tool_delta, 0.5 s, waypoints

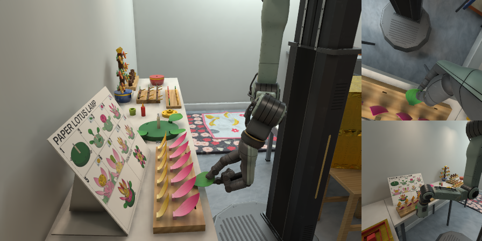R 95 470 676, -85 52 11, 50 85 -15, 0, tips 19 46 148, 22 63 150, 8 51 86, -13 49 76. Base. Camera 517, 0 38 92, 100 0 0

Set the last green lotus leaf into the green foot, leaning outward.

R500476478500500499501t500505499i500495498m500501494r500501495 B500500500
